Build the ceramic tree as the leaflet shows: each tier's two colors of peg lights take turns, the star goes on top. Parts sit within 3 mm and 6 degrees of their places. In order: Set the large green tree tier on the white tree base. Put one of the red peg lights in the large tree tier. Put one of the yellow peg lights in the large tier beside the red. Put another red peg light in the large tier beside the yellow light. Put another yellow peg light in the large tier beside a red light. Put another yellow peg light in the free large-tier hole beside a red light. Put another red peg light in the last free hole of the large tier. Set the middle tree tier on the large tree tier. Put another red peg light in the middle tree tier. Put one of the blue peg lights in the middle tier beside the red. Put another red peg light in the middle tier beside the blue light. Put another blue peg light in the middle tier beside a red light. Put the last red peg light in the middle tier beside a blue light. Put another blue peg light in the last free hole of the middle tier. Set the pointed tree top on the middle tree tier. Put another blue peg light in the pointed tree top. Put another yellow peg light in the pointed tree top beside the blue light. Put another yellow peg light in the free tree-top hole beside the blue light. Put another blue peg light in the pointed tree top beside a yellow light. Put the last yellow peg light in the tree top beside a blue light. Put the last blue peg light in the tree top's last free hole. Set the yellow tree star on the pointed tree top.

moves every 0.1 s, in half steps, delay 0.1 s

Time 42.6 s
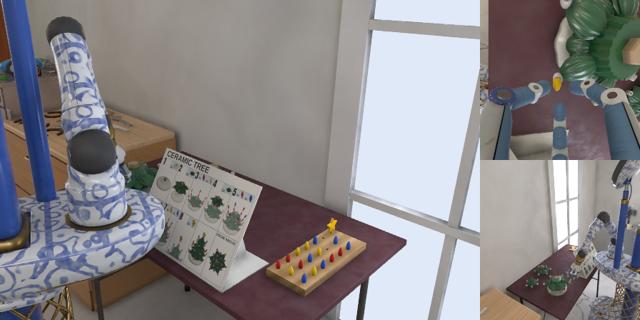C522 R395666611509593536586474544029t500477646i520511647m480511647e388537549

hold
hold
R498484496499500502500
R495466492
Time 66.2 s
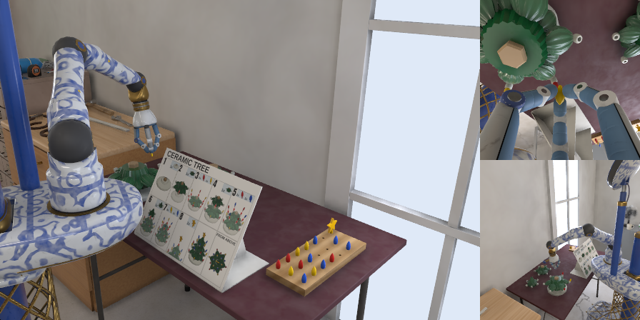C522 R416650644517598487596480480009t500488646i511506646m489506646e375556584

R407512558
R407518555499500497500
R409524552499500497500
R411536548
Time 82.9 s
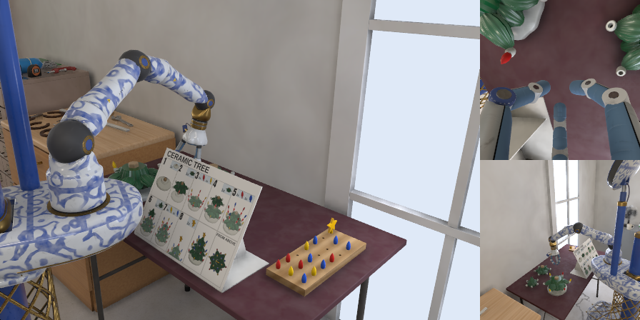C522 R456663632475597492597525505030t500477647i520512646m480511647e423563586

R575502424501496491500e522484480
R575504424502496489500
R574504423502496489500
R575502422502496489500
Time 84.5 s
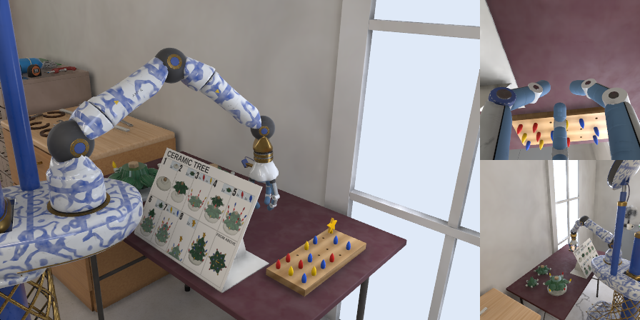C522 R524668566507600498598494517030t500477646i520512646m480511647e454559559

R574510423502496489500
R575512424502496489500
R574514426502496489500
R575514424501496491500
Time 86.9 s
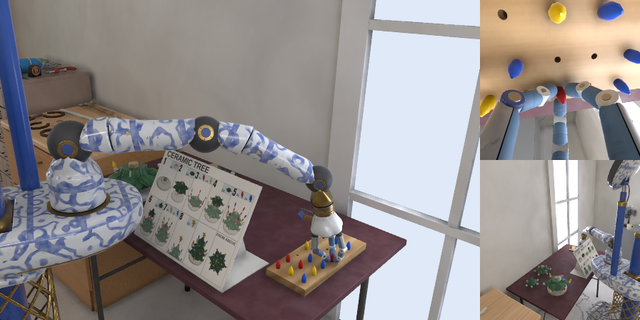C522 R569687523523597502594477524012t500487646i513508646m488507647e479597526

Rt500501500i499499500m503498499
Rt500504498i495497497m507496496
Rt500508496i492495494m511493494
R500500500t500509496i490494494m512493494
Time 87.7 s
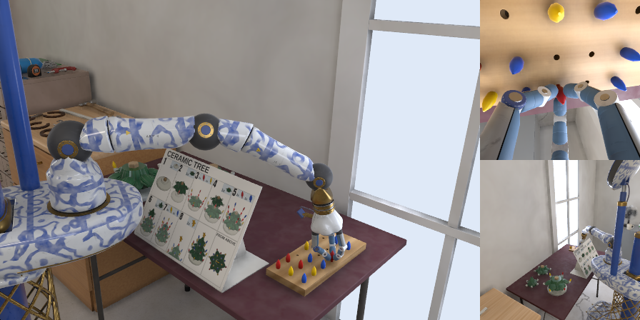C522 R569684523523597502594477524009t500488646i512507646m490506647e479596526

R500440500
R500440500
R500452500
R500466500
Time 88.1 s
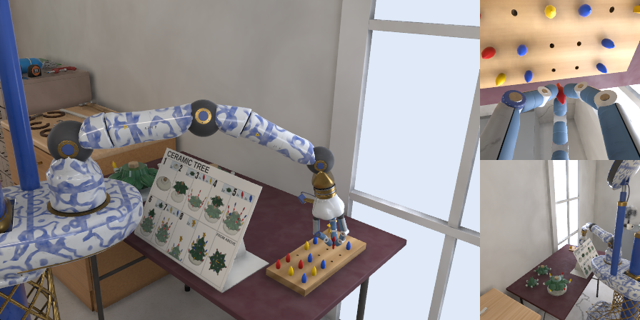C522 R569672523523597502594477524009t500488646i512507646m490506647e478587527

R500482500
hold
hold
hold
B500502500
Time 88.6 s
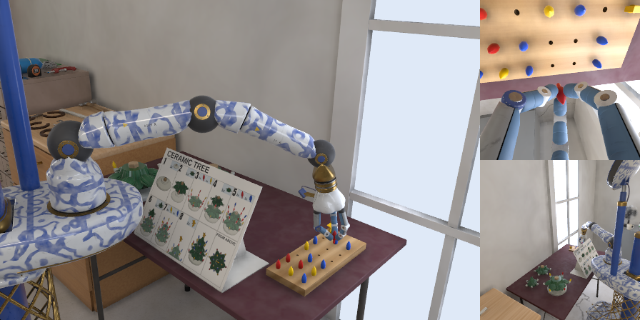C522 R569669523523597502594477524009t500488646i512507646m490506647e477584527

Rm507495496 B498508500
B496516500
B494525500
B492532500
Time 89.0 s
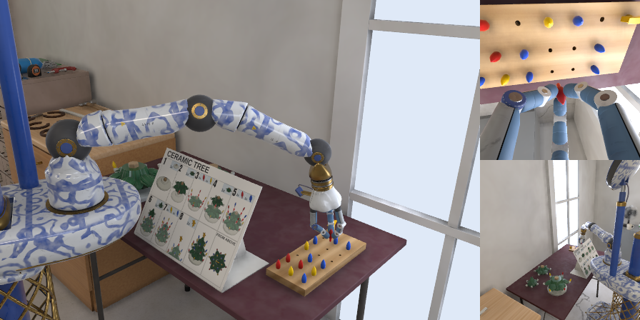C522 R566669527523597502594477524009t500488646i512507646m490506647e475584530

B491538500
B490543500
B489546500
B489547500
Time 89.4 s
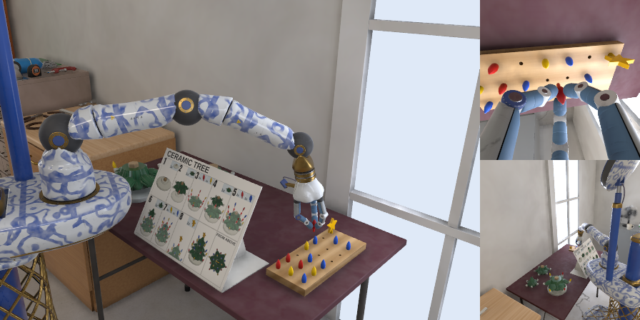C522 R556669541523597502594477524009t500488646i512507646m490506647e465584543

B489547500
B490546500
B490542500
B491537500
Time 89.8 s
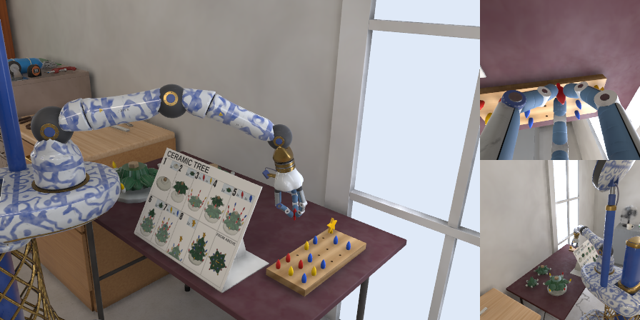C522 R542669560523597501594477524009t500488646i512507646m490506647e450584564

B493530500
B495523500
B497515500
B498507500
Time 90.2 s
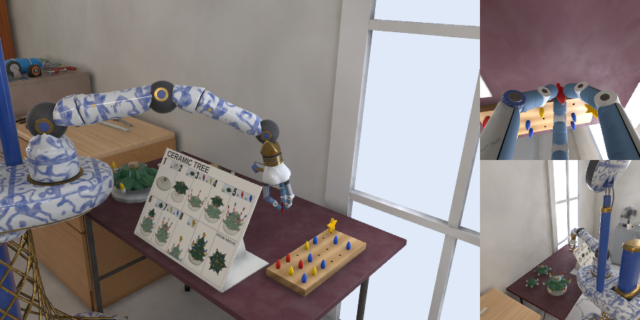C522 R536669568523597501594477524009t500488646i512507646m490506647e445584572

hold
hold
hold
hold
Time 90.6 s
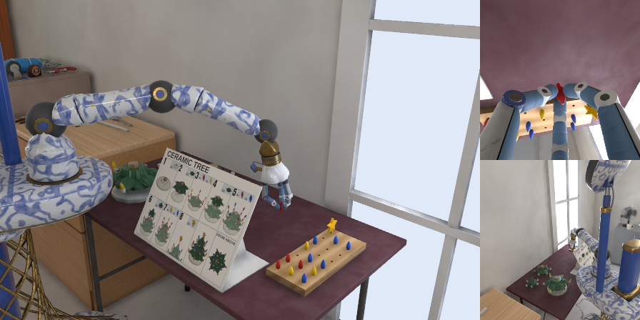C522 R536669569523597502594477524009t500488646i512507646m490506647e443584573

R490496508
R477494518
R461490532497500501500
R449488544
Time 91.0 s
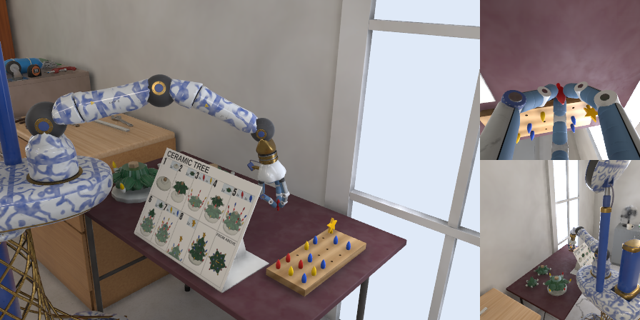C522 R532668572523597501594477524009t500488646i512507646m490506647e442580575

R435486556497500501500
R425486564494500501500
R419486570493500503500t500507497m508494496
R419486570493500503500t500508496i491495496m509493495
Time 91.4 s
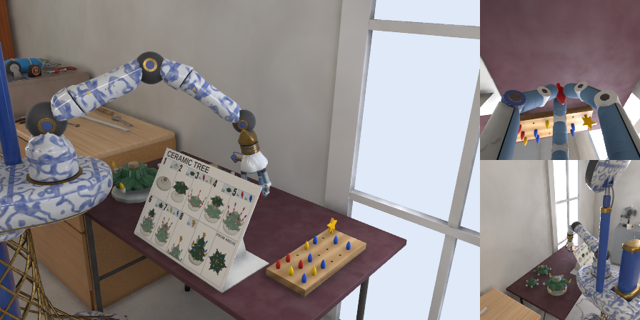C522 R517665584523597498594478525009t500488646i512507646m490506647e434565587

R417486568493500503500t500509496i490495495m510493494
R417488568493500503500
R419488570492500502500
R419488570492500502500i491494495e435476563
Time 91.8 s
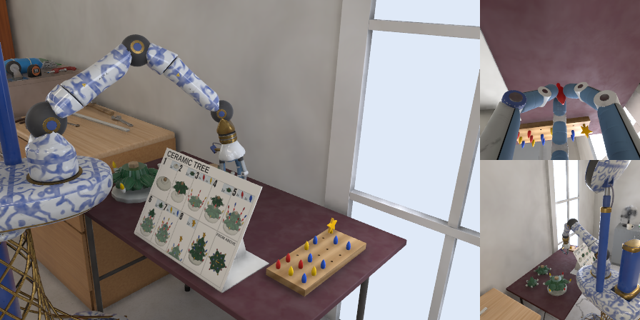C522 R499663599522597494595480526009t500488646i511507646m489506647e421554599

R419490570493500503500e432482559
R419490570493500503500
R419490570492502502500
R419490570492500502500
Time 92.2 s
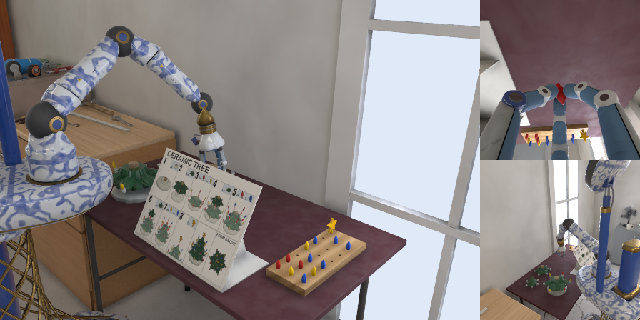C522 R478660616521597488595482527009t500488646i512507646m490506647e402549614

R421494571492500502500
R422494569492500502500t500506497i494496497m507495496
R419494570491500504500
R417494568492500502500
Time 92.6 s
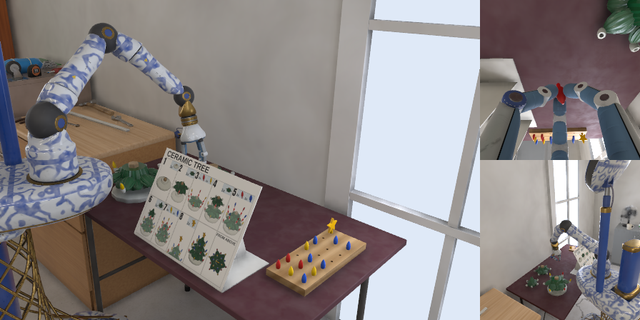C522 R463659629521596483595484528009t500488646i512507646m489506647e391548620

R418496571492500502500i493496496
R418498571492500502500
R419498570493500503500
R419498570494500501500e442518525
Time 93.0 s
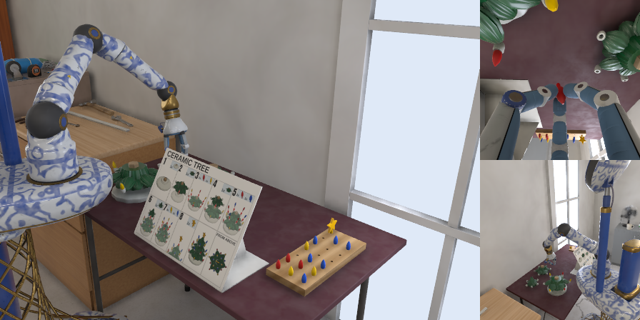C522 R444658644520595477595487529009t500488646i512507646m489506647e376550627

R419502570494500501500e444524526
R418504571493500503500
R419508570493500503500
R420512568494500501500
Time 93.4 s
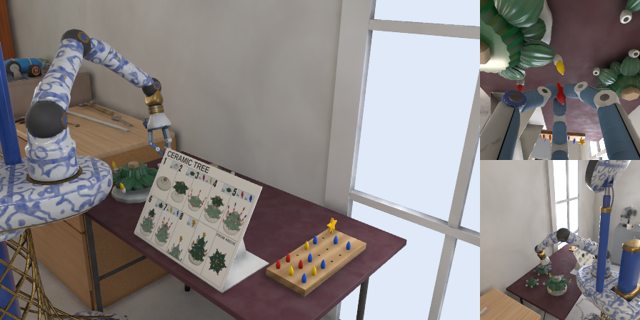C522 R426659659518594473595490529009t500488646i512507646m489506647e364554632

R424516566
R429522562497500501500
R440530550496500502500
R458534537
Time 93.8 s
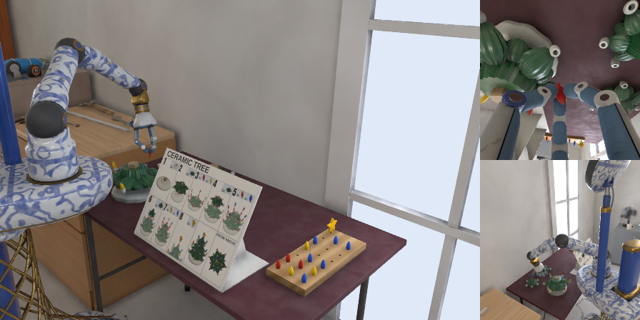C522 R409663673518593469595491530009t500488646i512507646m489506647e356562636

R476530520i494496497
R490522508500500500500
R499512502
R500504500
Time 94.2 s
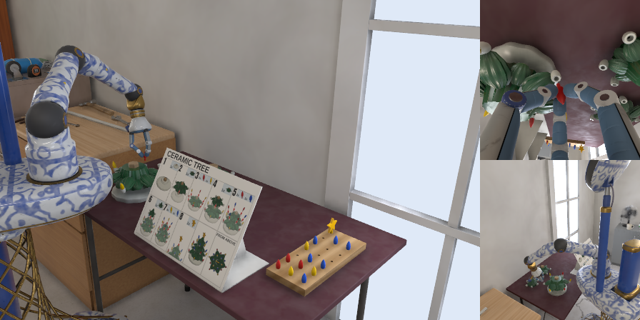C522 R405669677518593468595492529009t500488646i512507646m489506647e355569639

hold
hold
R500504496502502504500
R501510491506502506500
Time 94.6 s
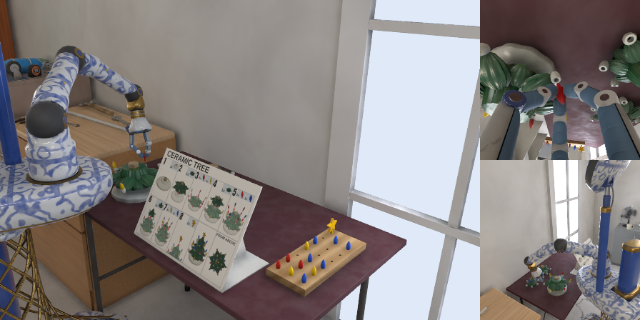C522 R405669677517593469595492529009t500488646i512507646m489506647e355568639

R502514489
R500516493
R499516494
R499514494
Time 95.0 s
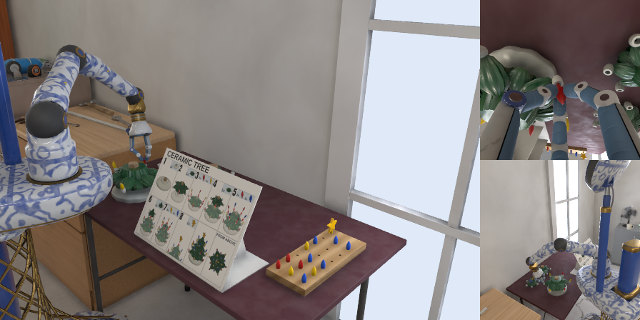C522 R405672675515594470596494528009t500488646i512507646m489506647e356568639

R500508496
hold
hold
Rt500505498i495497498m505497498
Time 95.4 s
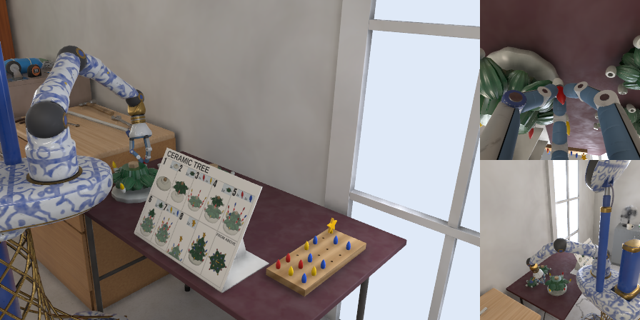C522 R405674675515594471596494528009t500488646i512507646m489506647e356568639

R500500500500502500500t500502499i498499499m502499499
R500498500t500499500i501500500m499500500
Rt500499500i501501500m499500500
R500496500t500498500i502501500m498501500
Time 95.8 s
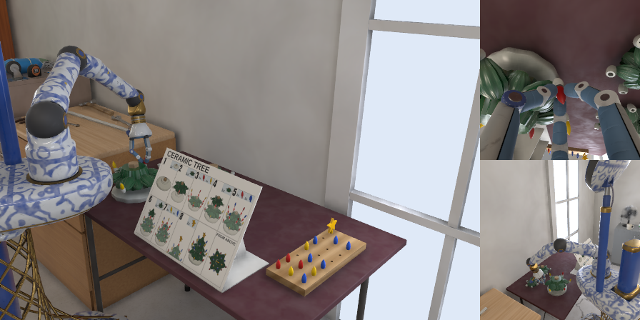C522 R405674675515594470596494528011t500487647i513507647m488506647e356569639

R501494503t500498500i502501500
R501488506t500494500i505503500m494503500
R501480506t500489500i509505500m490506500
R502468508t500484500i514508500m486508499e495492497
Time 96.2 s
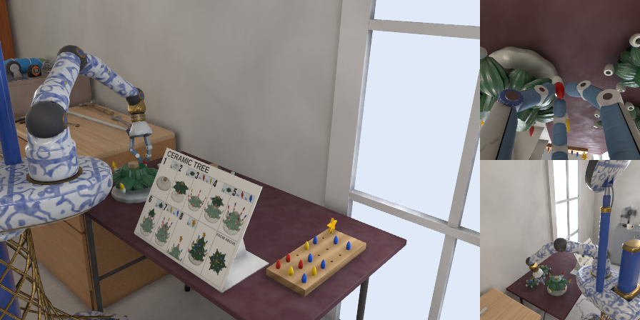C522 R405672675515594470596494528019t500483647i516509646m485508647e356568639

R504460509t500482500i516509500m484510499
R520456503502502501500t500486500m487508500
R544458497504504500500i507504500m492505500
R573468493509508501500
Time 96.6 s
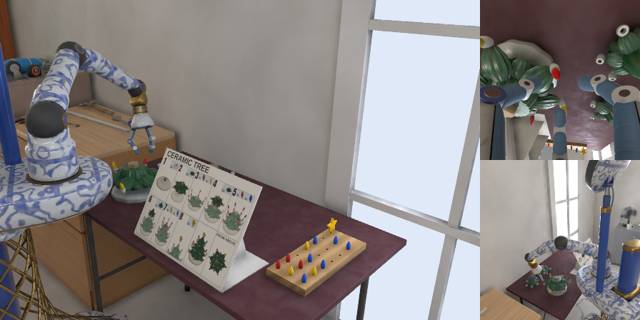C522 R408663677514595471596494527056t500464647i531518647m469518647e357565638

R593482490512512503500
R606492489515514502500
R609500488517516503500
R605506487518518504500
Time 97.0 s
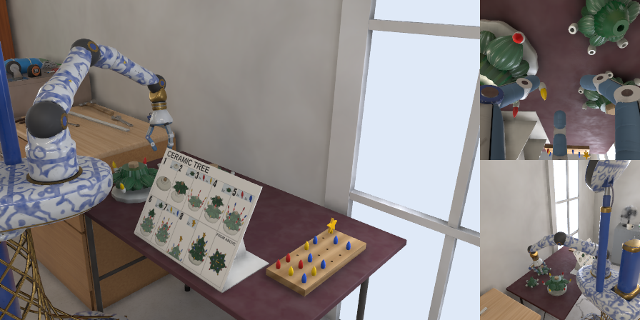C522 R431660675509598481599494515060t500462647i533519647m467519647e374563636

R607510487518518504500
R606514489517516503500e581528487
R603518489516516505500e581538484
R601520490516516505500
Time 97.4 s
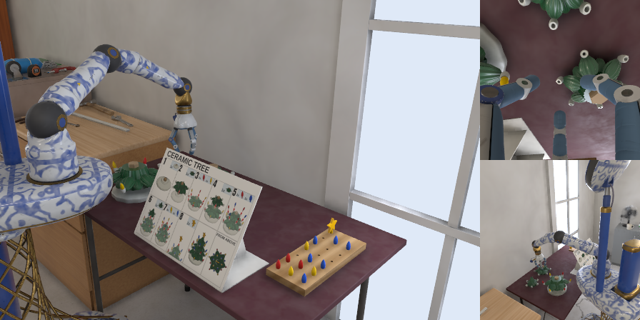C522 R454663673503600492600497501060t500462647i533519647m467519647e393569633

R596520489514514504500
R581520491511510502500
R563520494508506503500
R541518495
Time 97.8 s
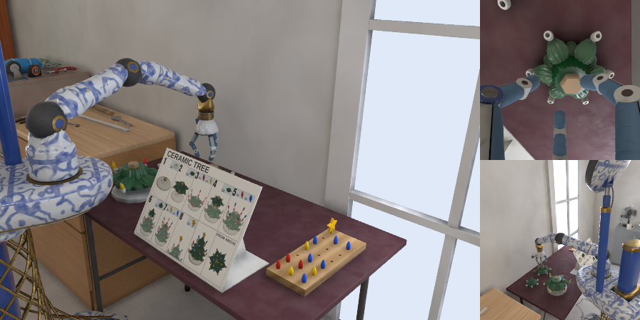C522 R471667671500600499600500494060t500462647i533519647m467519647e406577629

R524516496503502499500
R509508501
R502504501
R500500500
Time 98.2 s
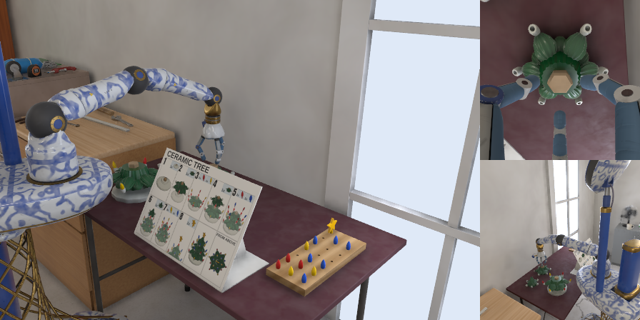C522 R475669671500600500600500492060t500462647i533519647m467519647e411583627

hold
hold
hold
R500514500t500505500i496498500m504498500
R500530500
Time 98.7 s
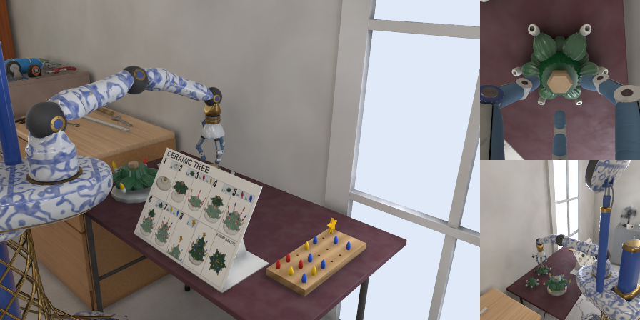C522 R475670671500600501600500492060t500462647i533519647m467519647e411583627

R500534500t500505500i496498500m504498500
R500530500t500505500i496498500m504498500
R500520500503500499500t500505500i496498500m504498500
R501512498t500505500i496497500m504498500
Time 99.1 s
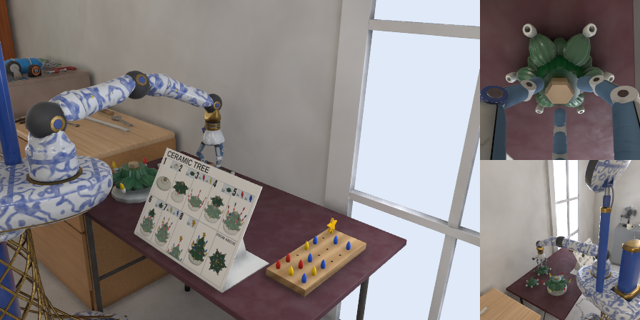C522 R475677671500600501600500492048t500469647i528516647m472516647e412587627

Rt500505500i496497500m504498500
Rt500505500i496497500m504498500
Rt500505500i496498500m504498500
Rt500501500i496498500m504497500
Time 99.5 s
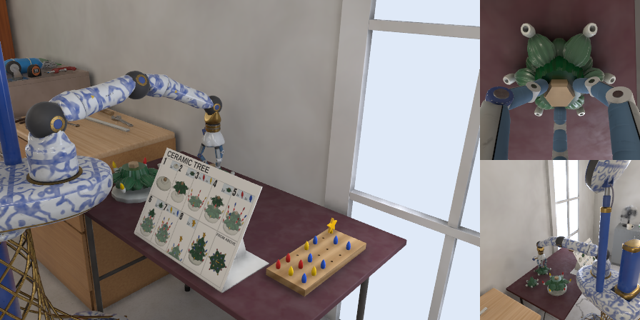C522 R475678671500600501600500492037t500474647i524513647m476514646e412587627

R500500500i496498500m504497500
Ri496498500m504497500
Rt500508497i493496497m507496497
R500498500t500520491i479488488m521488488
R500496500t500530484i467481476m533481476
R500488500t500532481i464479472m536480472
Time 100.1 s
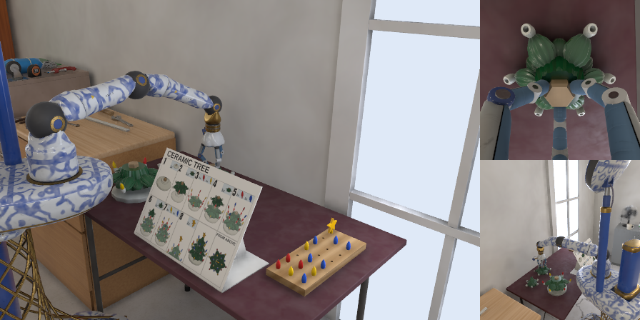C522 R475678671500600501600500492030t500476646i520511646m480512646e412587627

R500474500
R498460499t500530483m535479473
R495444497500498500500
R489434495500496500500
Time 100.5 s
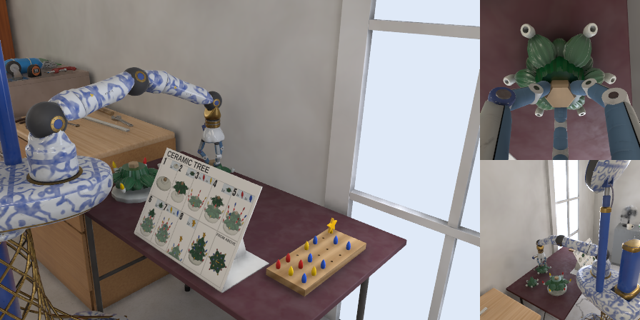C522 R475672671500600502600500492029t500478646i520512646m481512646e412584627

R473424490500492500500
R453420485498490499500e447416505
R436424479498488499500e435410502
R424432474499486502500
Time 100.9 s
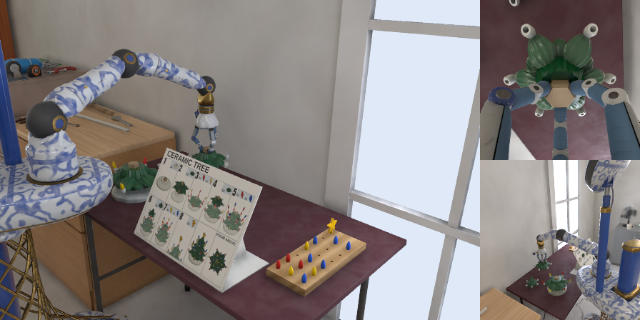C522 R468656668501600502600499499029t500478646i520512646m481512646e404569627

R416442469499484502500
R410452467499482502500
R404460468497482501500
R405466467497482501500
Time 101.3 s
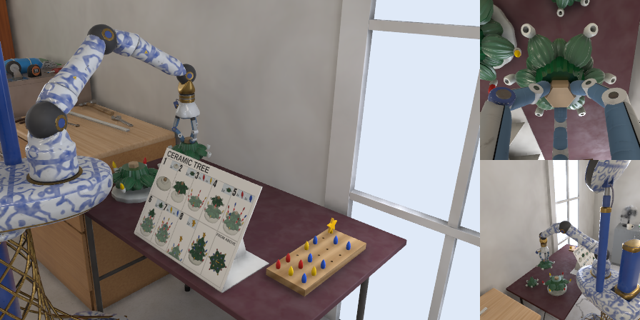C522 R449645662501600502599499511029t500478646i520512646m481512646e389549622

R404472466499482502500
R402476465499484502500e438446459
R401482466499484502500
R401486466497484501500
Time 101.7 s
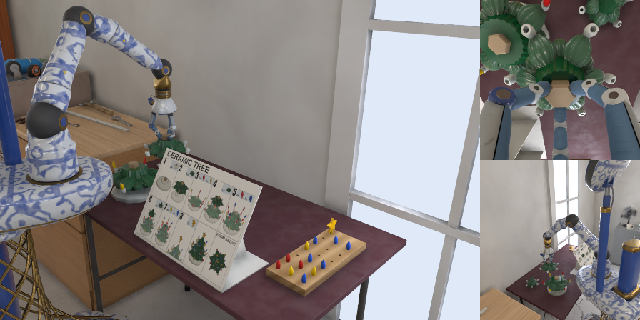C522 R429640654501600502597499524029t500478646i519512646m481512646e375535613

R404492466497486501500
R408498466499488502500
R423502473499492502500
R440506479499494502500
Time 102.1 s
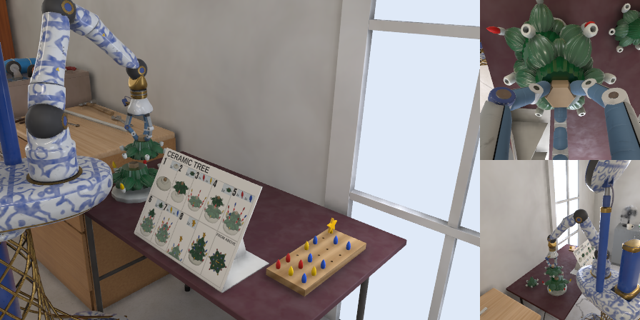C522 R408640647500600502594499533029t500478646i520512646m481512646e365526602

R462510486
R479512492499498502500
R490506496
hold
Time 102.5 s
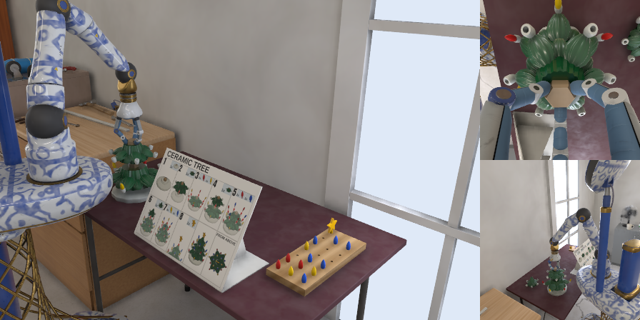C522 R401642644500600501593500536029t500478646i520512646m481512646e362524598

hold
hold
R500508500501500498500
R498518499
R498518499501500498500
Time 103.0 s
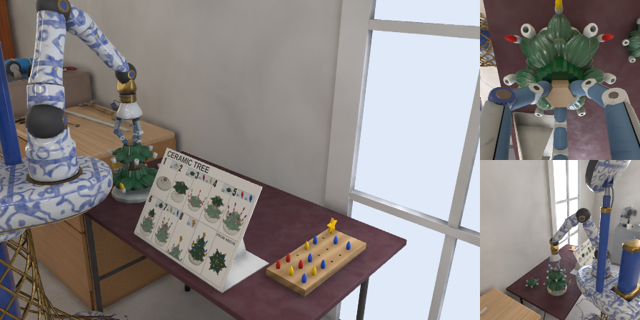C522 R401644644500600502593499536029t500478646i520512646m481512646e362525600

R500512500t500529484m534478472
R500510500
R500512500
R501512498
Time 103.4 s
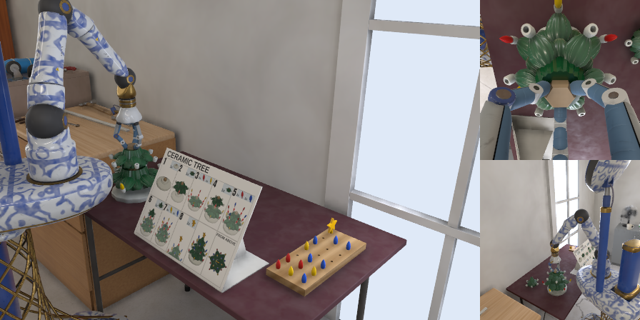C522 R400647644501600502593499536029t500478646i519512646m481512646e363526601

R501510498
R500506500
hold
hold
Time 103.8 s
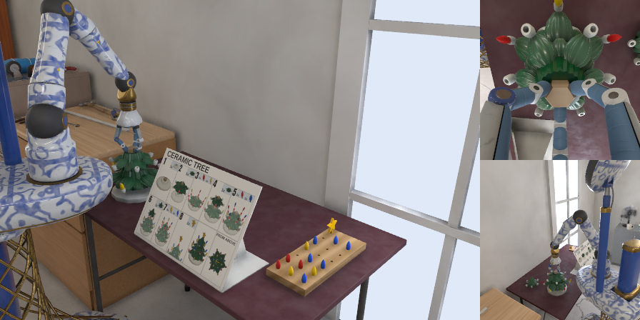C522 R401650644501600502593499536029t500478646i519512646m481512646e363527603

R498502499t500522489i472483481m528483481
Rt500508497i489493495m510493495
R500500500t500499500i500500501m500500501
R500500500t500499500i501500500m499500500
R500496500t500499500i501501500m499501500
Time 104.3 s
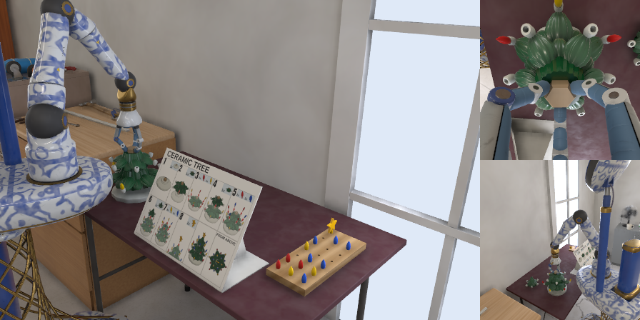C522 R400650644501600502593499536031t500476646i520512646m480512646e363527603

R500492500t500498499i502501499m499501499
R500478500t500495500i505503500m496503500
R500464500t500493500i506503500m494503500
R501462498
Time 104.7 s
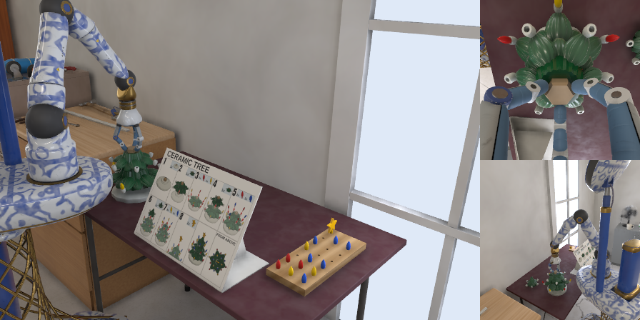C522 R400648644501600502593498536037t500473646i523514646m478514646e363526602

R501468498t500497500m497501500
R500482500
hold
hold
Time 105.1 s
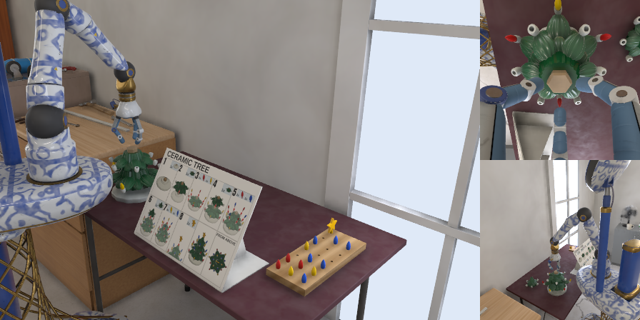C522 R400641644501600502593498536048t500468646i528516647m473516646e362523597

Rt500500501
R500496500
R500486500e493496493
R500472500e492492483
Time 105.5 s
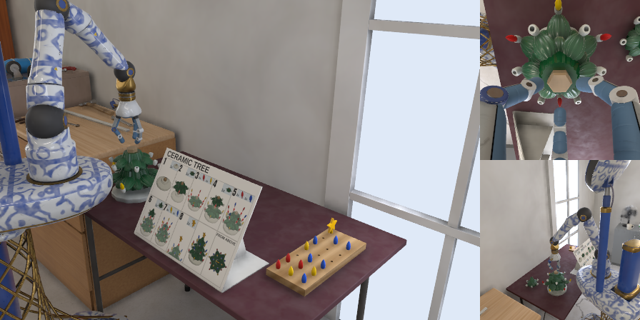C522 R401640644501600502593498536048t500468647i528516647m473516646e362523597

R500452500e495486466
R500436500e499482457
R500430500
R500432500
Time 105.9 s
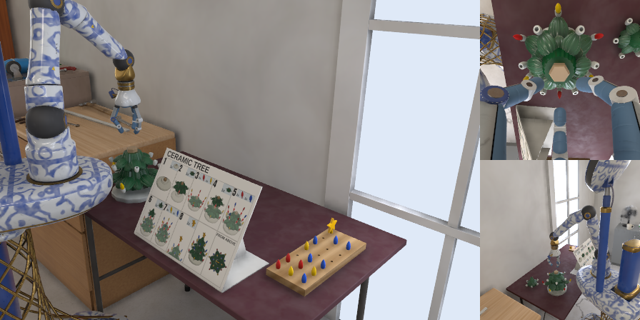C522 R400629644501600502593498536048t500468647i528516647m473516646e361520590

R500446500
R502462501
R502482501
hold
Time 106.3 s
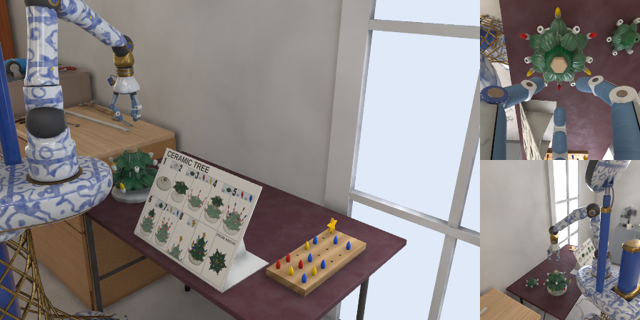C522 R401618644501600502593498536048t500468647i528516647m473516646e362518582

R500500500
hold
B500499500
B502493500
B504481500
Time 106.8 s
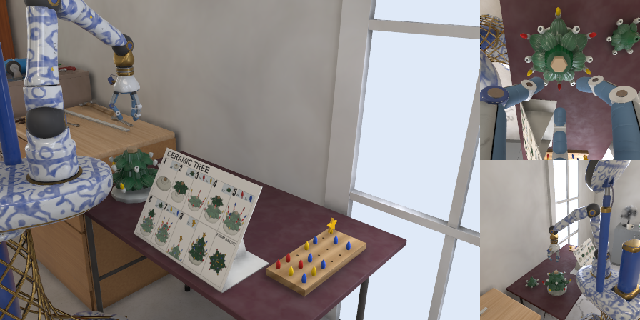C522 R401618644501600502593499536048t500468647i528516647m473516646e362518582

B507468501
B510456501
B512448501
B513443501
